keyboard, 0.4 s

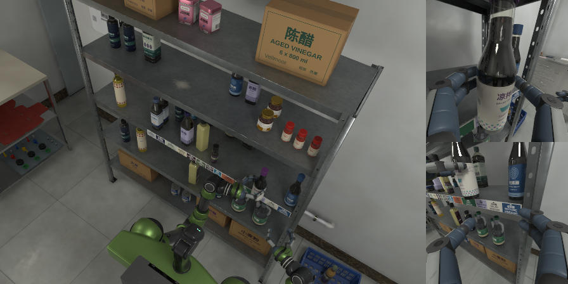R 438 1466 760, 3 9 100, 100 0 -3, 75, tips 0 -47 146, 12 45 147, -12 45 146. L 338 1366 952, 96 0 29, 29 1 -96, 55, tips 0 35 145, 12 -37 146, -12 -37 146. Base. Camera 2442, 6 74 67, 100 -8 0

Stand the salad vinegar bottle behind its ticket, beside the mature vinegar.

L> d52 w14 x15
